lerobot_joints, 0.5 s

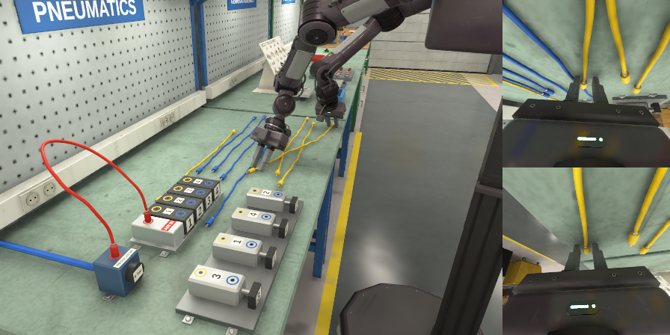R joints 69 9 -124 51 -71 -22 -136, 516 -264 16, 10 -57 -81, 99 17 0, 22. L joints 69 4 -130 46 -72 -14 -130, 516 256 16, 5 58 -81, -100 9 0, 22. Torso joints 925. Base. Camera -104 1081 510, 56 -71 -43, -79 -62 0
{"right_j1.pos": 68.6, "right_j2.pos": 9.1, "right_j3.pos": -124.5, "right_j4.pos": 50.8, "right_j5.pos": -71.5, "right_j6.pos": -22.2, "right_j7.pos": -135.6, "right_grip.pos": 20, "left_j1.pos": 69.4, "left_j2.pos": 4.0, "left_j3.pos": -130.3, "left_j4.pos": 46.0, "left_j5.pos": -71.9, "left_j6.pos": -13.6, "left_j7.pos": -130.4, "left_grip.pos": 20, "t1.pos": 925.2, "forward.pos": 0.0, "left.pos": 0.0, "turn_left.pos": 0.0}

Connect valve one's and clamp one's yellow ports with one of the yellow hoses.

{"right_j1.pos": 68.5, "right_j2.pos": 9.0, "right_j3.pos": -124.5, "right_j4.pos": 50.6, "right_j5.pos": -71.3, "right_j6.pos": -22.1, "right_j7.pos": -135.7, "right_grip.pos": 20, "left_j1.pos": 69.3, "left_j2.pos": 5.2, "left_j3.pos": -131.0, "left_j4.pos": 45.0, "left_j5.pos": -70.4, "left_j6.pos": -13.1, "left_j7.pos": -132.3, "left_grip.pos": 20, "t1.pos": 925.0, "forward.pos": 0.1, "left.pos": 0.2, "turn_left.pos": 0.0}
